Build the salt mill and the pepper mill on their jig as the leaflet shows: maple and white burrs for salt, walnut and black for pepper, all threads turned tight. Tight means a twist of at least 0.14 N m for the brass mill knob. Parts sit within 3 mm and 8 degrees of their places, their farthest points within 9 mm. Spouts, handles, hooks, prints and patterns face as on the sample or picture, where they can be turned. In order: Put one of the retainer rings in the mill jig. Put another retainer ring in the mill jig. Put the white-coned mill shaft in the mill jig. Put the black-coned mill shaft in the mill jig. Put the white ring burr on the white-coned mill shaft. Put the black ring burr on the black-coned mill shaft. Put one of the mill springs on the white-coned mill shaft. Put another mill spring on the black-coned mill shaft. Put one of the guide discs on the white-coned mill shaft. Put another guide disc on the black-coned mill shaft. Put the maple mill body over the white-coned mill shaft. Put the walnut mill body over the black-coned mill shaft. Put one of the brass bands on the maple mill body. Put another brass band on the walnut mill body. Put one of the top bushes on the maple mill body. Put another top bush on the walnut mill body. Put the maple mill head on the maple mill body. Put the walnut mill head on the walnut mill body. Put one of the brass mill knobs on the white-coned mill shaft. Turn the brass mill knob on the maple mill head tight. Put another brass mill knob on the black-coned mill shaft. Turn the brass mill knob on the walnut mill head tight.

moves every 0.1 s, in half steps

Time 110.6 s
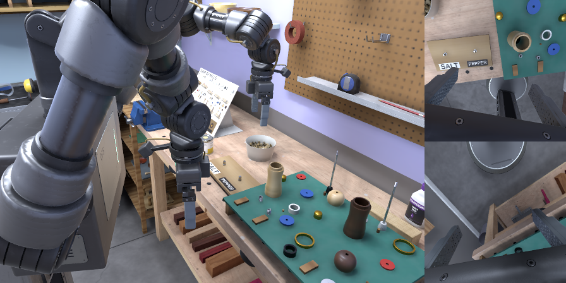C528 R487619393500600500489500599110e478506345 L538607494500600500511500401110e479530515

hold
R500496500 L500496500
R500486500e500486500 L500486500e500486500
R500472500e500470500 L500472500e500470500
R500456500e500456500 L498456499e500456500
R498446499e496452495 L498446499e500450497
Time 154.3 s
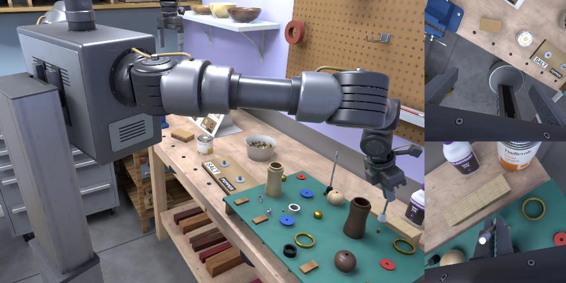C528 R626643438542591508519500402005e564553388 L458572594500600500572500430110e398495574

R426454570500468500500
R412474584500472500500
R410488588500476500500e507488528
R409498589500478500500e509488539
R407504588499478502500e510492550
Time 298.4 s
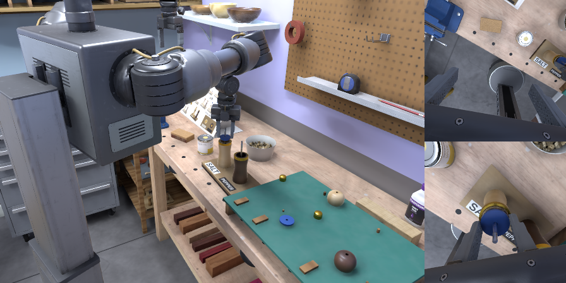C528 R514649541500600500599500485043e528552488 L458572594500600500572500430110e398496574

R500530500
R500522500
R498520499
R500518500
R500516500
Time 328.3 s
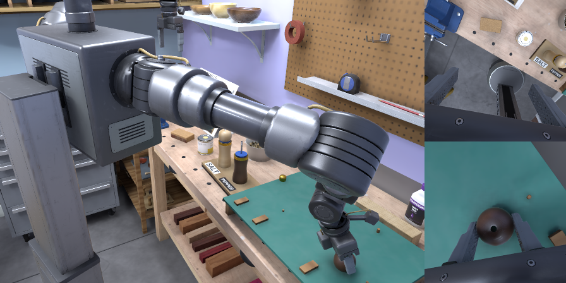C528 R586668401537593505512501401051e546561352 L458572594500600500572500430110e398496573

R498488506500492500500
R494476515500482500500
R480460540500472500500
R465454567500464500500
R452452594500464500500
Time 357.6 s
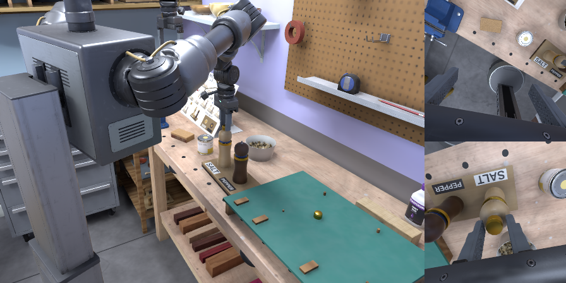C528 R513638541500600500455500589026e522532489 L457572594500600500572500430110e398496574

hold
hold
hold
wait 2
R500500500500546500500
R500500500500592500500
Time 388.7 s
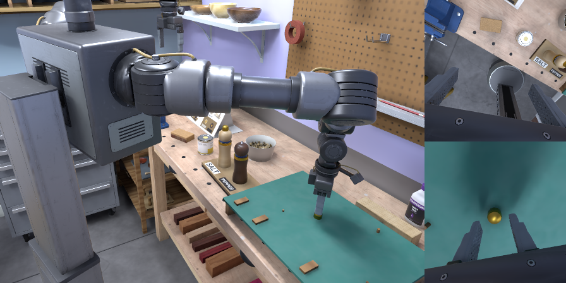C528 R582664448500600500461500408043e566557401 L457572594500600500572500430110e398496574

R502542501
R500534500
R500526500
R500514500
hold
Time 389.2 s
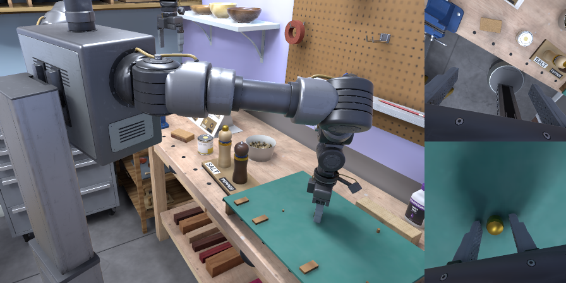C528 R583671448500600500461500408043e566562403 L458572594500600500572500430110e398496574

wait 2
R500498500500500500460
R500498500500500500460
R498500499500500500460
R498500499500500500462
hold
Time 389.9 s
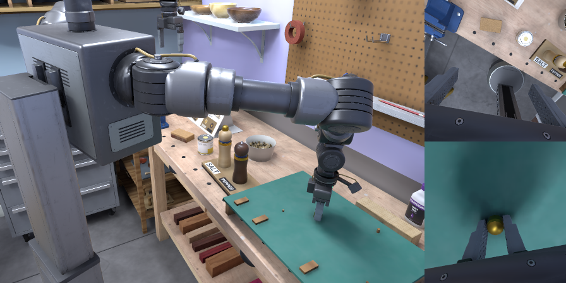C528 R583670448500600500460500408025e566562403 L458572594500600500572500430110e398496574

hold
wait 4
R499486502500492500500
R498472503500484500500
R493456510500472500500
R485450514499462502500
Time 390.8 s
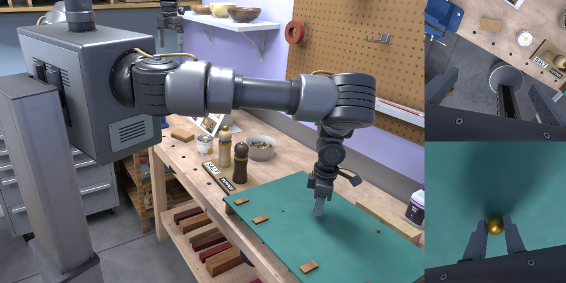C528 R582665449500600500473500404025e566559402 L458572594500600500572500430110e398496574

R479444524500458500500
R475442531498456499500
R466440539498458499500
R459436549499456502500
R450434557499456502500
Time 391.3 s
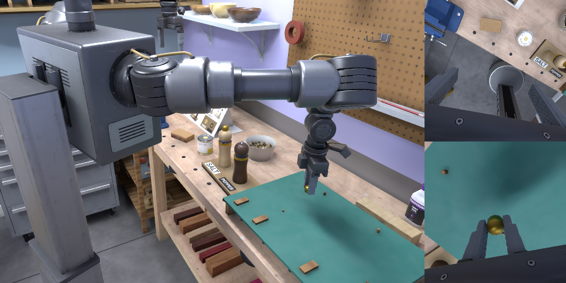C528 R575652456500600500505500400025e567551405 L458572594500600500572500430110e398496574

R444434565500456500500
R440436567500460500500
R440438570500462500500
R443444567499460502500
R445448564500458500500e489458562
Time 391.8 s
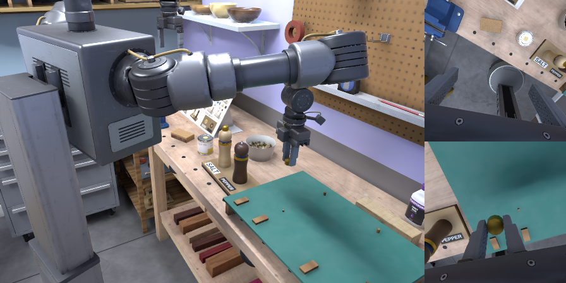C528 R560636474500600500543499410025e566542418 L458572594500600500572500430110e398496574

R447450561500458500500
R447450561500458500500
R446448562499456502500
R447450561499456502500
R447452561502458501500
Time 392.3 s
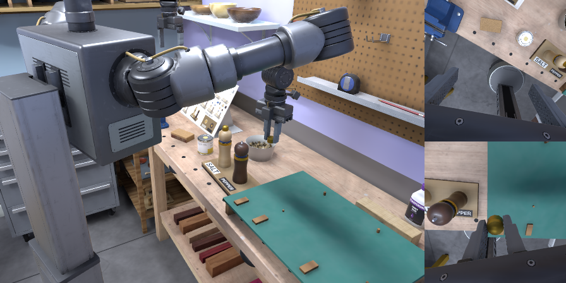C528 R548624489500600499572499431025e562532433 L458572594500600500572500430110e398496574

R449456559502458501500
R450462557500458500500e470464560
R452470554500456500500
R456480549500456500500
R461490546500456500500
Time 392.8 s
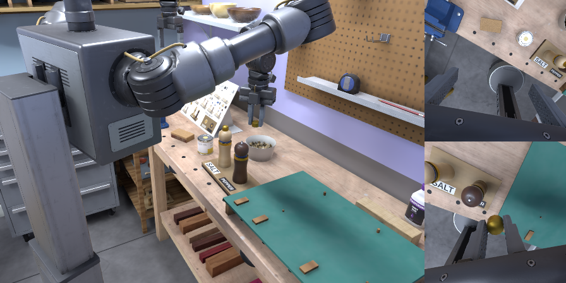C528 R536616502500600500592500461025e555525447 L457572594500600500572500430110e398496574

R466500539500458500500
R469510535502458501500
R473520530502458501500
R478530526500456500500
R482540521500458500500
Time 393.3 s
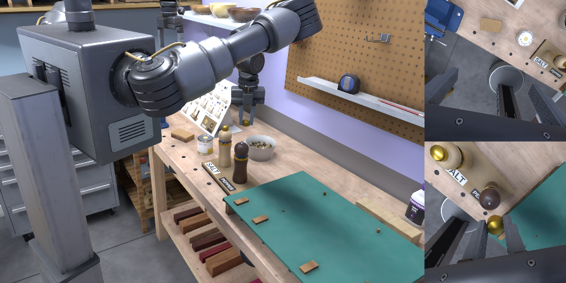C528 R529620510500600500600500496025e551526457 L458572594500600500572500430110e398496574

R485548516500458500500
R490556513500460500500
R494560508500462500500
R498548503500470500500e496522515
R498534499500480500500
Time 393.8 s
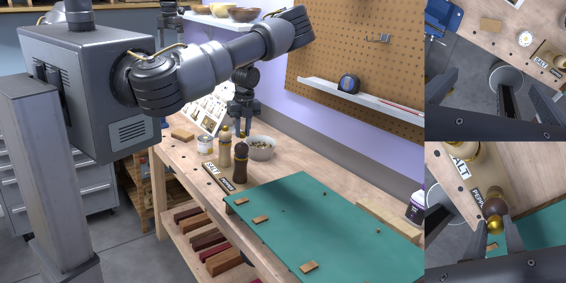C528 R528633512500600499596500526025e549534463 L458572594500600500572500430110e398496574

R498514499
hold
hold
R500500500
hold
R500502500
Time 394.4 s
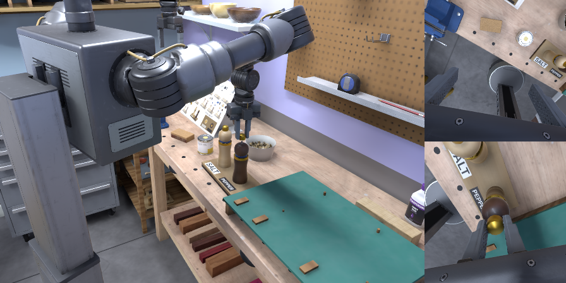C528 R527634512500600499596500528025e549535464 L457572594500600500572500430110e398496574

R500506500
R500512500
R500516500
R500516500
R500512500
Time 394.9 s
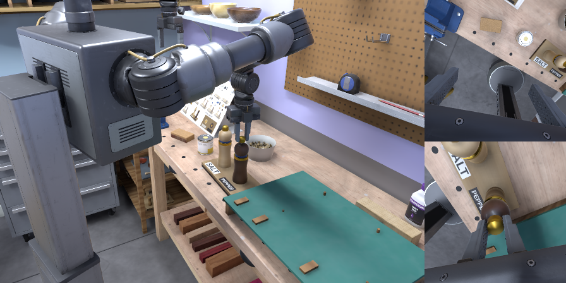C528 R527637512500600499596500528025e549537464 L458572594500600500572500430110e398496574

R501508498
hold
hold
R500504500
hold
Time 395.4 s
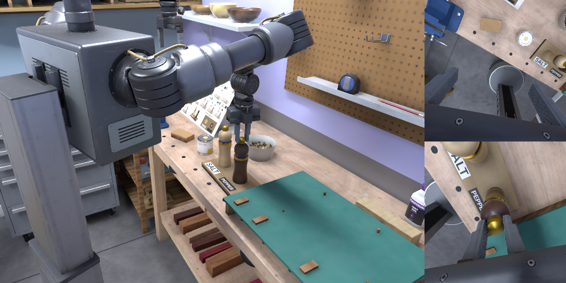C528 R527638512500600500596500528025e549537464 L457572594500600500572500430110e398496574

R500504500500506500500
R500504500500546500500
R501504498500588500500
R501504498500618500500
R501504498501624498500e510524493
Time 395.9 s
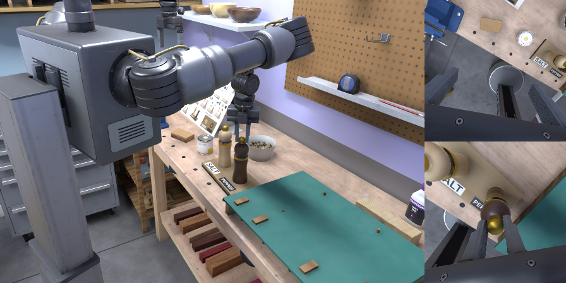C528 R527638512500600500596500472025e550540463 L457572594500600500572500430110e398496574

R500504500500628500500
R500504500500624500500
R500504500500626500500e506524495
R500504500500624500500e500504500
R500504500500626500500e500500500
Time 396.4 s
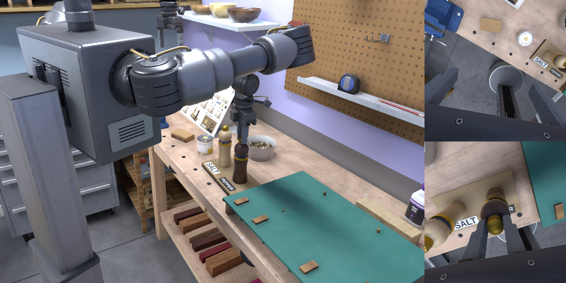C528 R528638512500600500525500403025e552545462 L457572594500600500572500430110e398496574

R500504500500626500500e499500502
R498504499500626500500e499498502
R500504500500626500500
R500504500500626500500e498498503
R500504500502626501500e501502498
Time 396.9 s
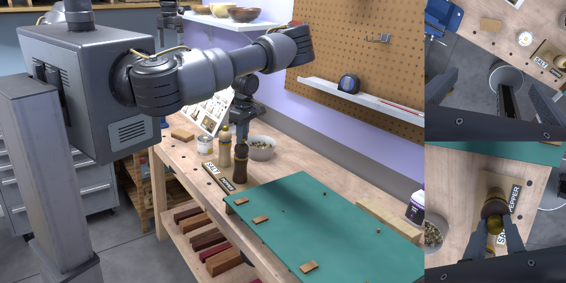C528 R528638512501600500430500429025e551544463 L457572594500600500572500430110e398496574

R500504500502626501500
R500504500502626501500e501504498
R500504500502624501500e500500500
R500504500500626500500
R499504502500626500500e505518496
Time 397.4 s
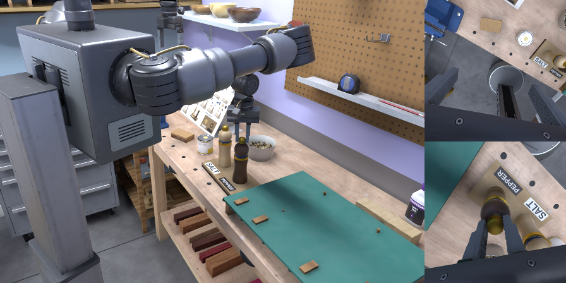C528 R528638512501600500403501524025e552545463 L457572594500600500572500430110e398495574

R499504502502616501500
R500504500502580501500
R500504500502538501500
hold
hold
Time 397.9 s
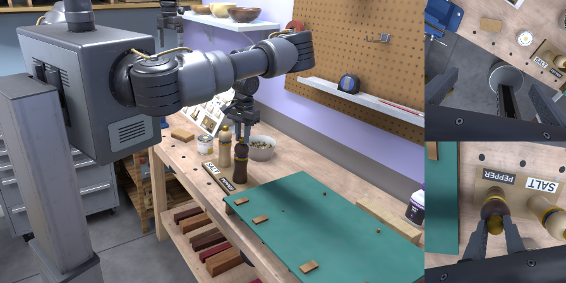C528 R528638512501600500424500565025e552547462 L457572594500600500572500430110e398496574

hold
R499504502500500500512
hold
hold
hold
hold
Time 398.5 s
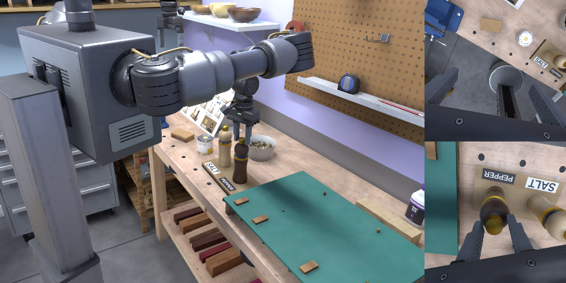C528 R528639513501600500424501565037e552548462 L458572594500600500572500430110e398496574

hold
hold
R500500500500456500500e500490500
R500500500499412502500
R501500498500384500500e496476502
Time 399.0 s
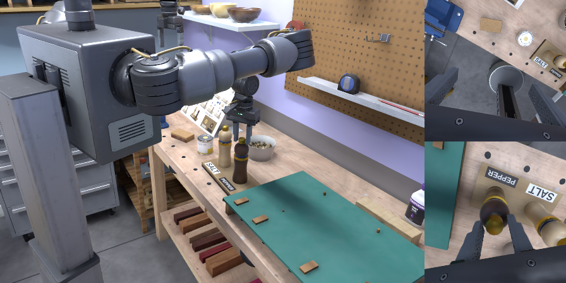C528 R528639512500600500409500542037e552546462 L458572594500600500572500430110e398495574

R498500499500382500500
R498498499500380500500
R500498500500380500500e494478505
R500498500500380500500
R501500498500382500500
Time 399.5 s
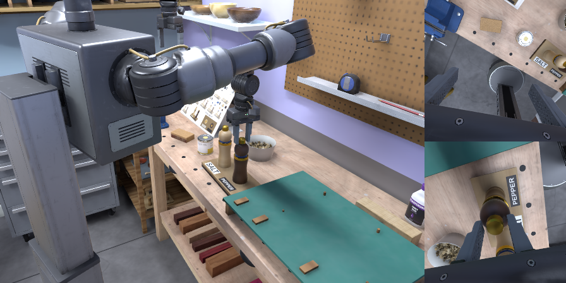C528 R527639512500600500415500447037e551541463 L458572594500600500572500430110e398496574

R500500500500382500500e490474507
R500500500500380500500
R500498500500380500500
R500498500500380500500
R500498500500382500500e488478509
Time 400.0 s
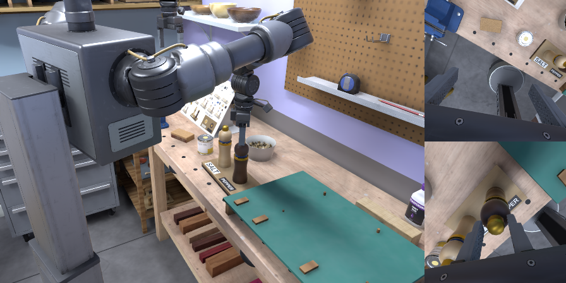C528 R528638512500600500498500400037e548536465 L457572594500600500572500430110e398496574

R498500499500382500500
R498500499500380500500
R500500500500382500500e496492502
R500500500500382500500
R500500500500380500500e501502498
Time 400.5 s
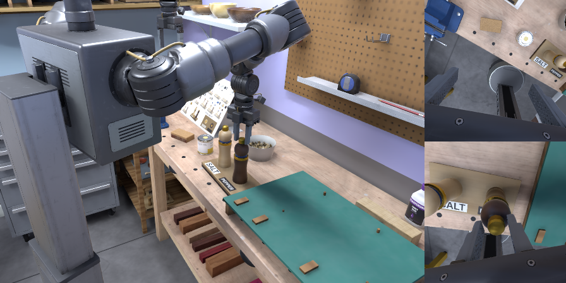C528 R527639512500600499582500443037e546532466 L457572594500600500572500430110e398496574

R501498498500380500500
R501500498500382500500e502500497
R500498500500380500500e501500498
R498500499500382500500
R500500500500382500500e504506498
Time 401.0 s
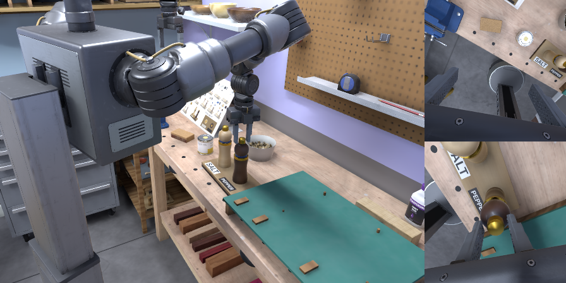C528 R527638512500600500592500538037e546532466 L458572594500600500572500430110e398496574

R500500500500380500500
R500500500500380500500e502502497
R501500498500380500500e501502498
R500498500500382500500
R500498500500382500500
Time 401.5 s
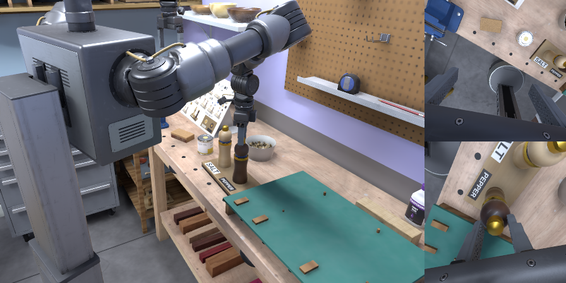C528 R528638512500600500518500598037e547532466 L458572594500600500572500430110e398496574

R500500500500380500500
R498500499500388500500
R498500499500426500500
hold
hold
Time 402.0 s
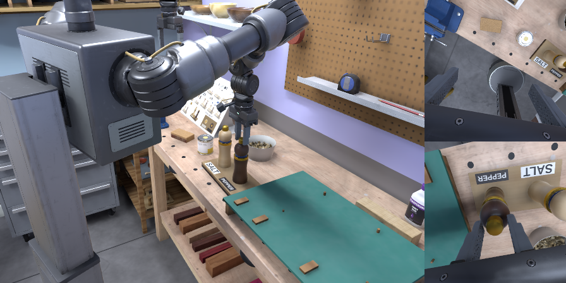C528 R527638512500600500448500585037e545529467 L457572594500600500572500430110e398496574

hold
R500498500500500500463
hold
hold
R500500500
hold
